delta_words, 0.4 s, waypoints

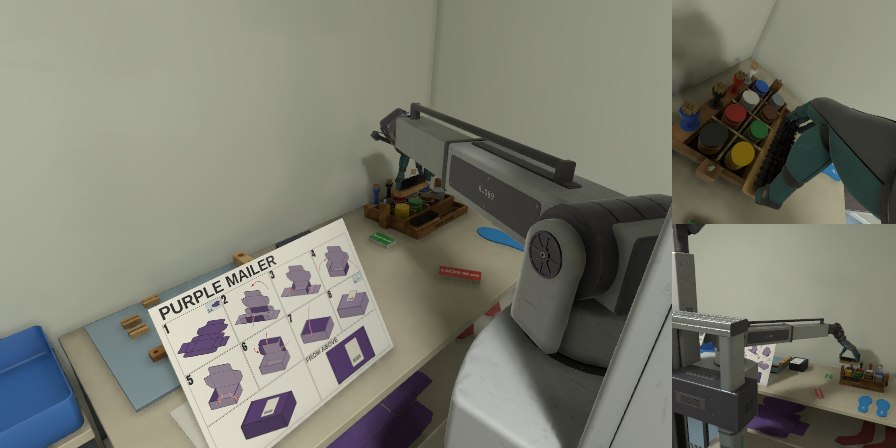R 225 508 1265, -1 100 1, 73 0 69, 93, tips 15 -15 120, 21 107 118, 5 106 122, -12 101 120, -28 99 100. Base. Camera 675, -1 46 89, 100 2 0

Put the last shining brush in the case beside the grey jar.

R left 8 down 6 away 6 tipaway 0 close 2t500509501i498487504m500495501r500500500l500500500 B502438501
